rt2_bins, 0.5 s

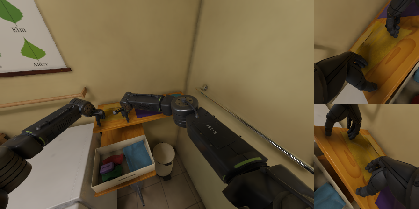R 685 -12 274, -6 -2 -100, 96 26 -6, 56, tips 13 5 104, 17 74 105, 3 74 105, -11 74 102, -23 76 91. L 711 137 274, -6 2 -100, -96 26 6, 56, tips 13 -6 105, 17 -74 105, 3 -75 105, -10 -74 102, -23 -76 91. Base. Head -20 35. Camera 138 -30 751, 76 -28 -58, -34 -94 0

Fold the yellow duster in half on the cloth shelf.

0 117 127 128 128 127 128 76 128 128 128 129 128 128 128 128 128 128 128 128 128 128 128 106 129 128 126 127 128 79 128 128 128 128 127 129 128 128 128 128 128 128 128 128 128 128 128 128 128 128
